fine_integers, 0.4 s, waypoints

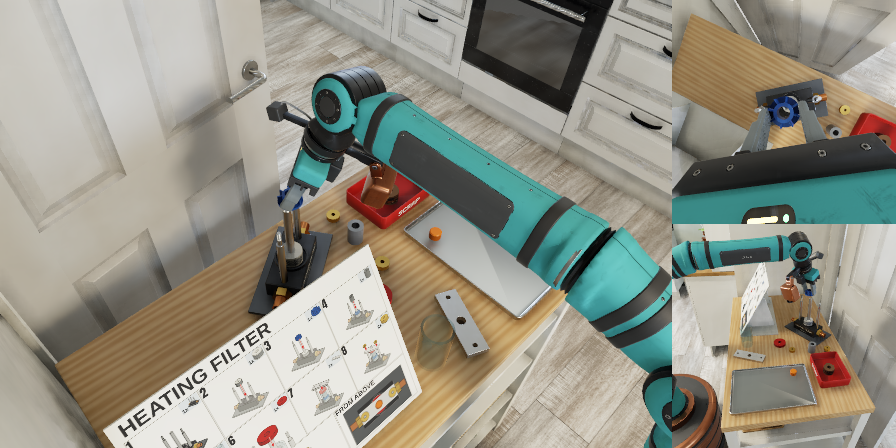R 767 283 235, 26 34 -90, 80 -60 0, 39. Camera 154 507 893, 59 -30 -75, -45 -89 0
76728,28343,23470,-25837,-12856,-5788,3945

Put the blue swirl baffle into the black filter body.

77477,28806,16425,-25876,-12693,-5873,3023
